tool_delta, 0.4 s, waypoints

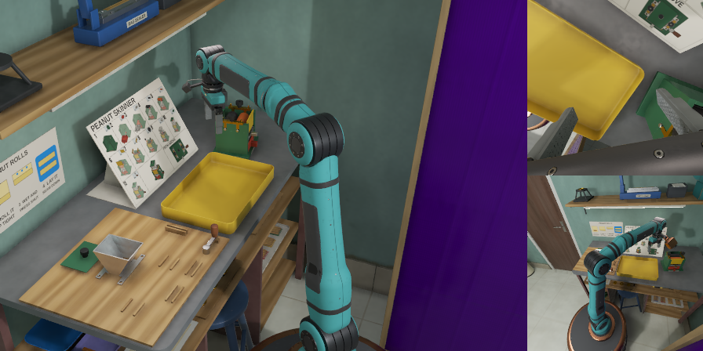R -144 948 1811, 0 100 0, -38 0 93, 103. Base. Camera 1146, 1 54 84, 100 -2 0

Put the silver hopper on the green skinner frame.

R605399521500500429503 B500500500
